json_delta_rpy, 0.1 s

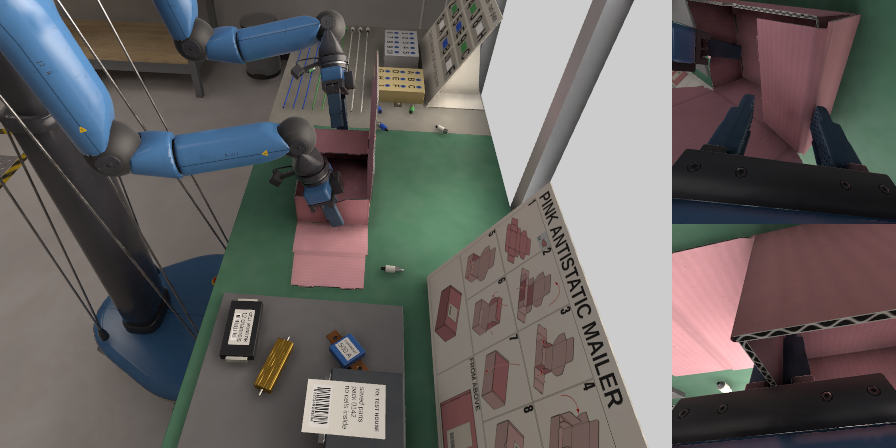R 523 -115 19, 35 1 -94, -3 100 0, 7. L 511 110 110, 17 -65 -74, 13 76 -63, 61. Base. Camera 569 -814 731, -5 69 -72, 100 8 1

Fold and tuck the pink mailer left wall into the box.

{"right": {"grip": 0.04}, "left": {"position": {"x": 0.7, "y": -0.5, "z": -0.9}, "rotation": {"roll": 0.5, "pitch": 0.3, "yaw": 0.5}, "grip": 0.62}}
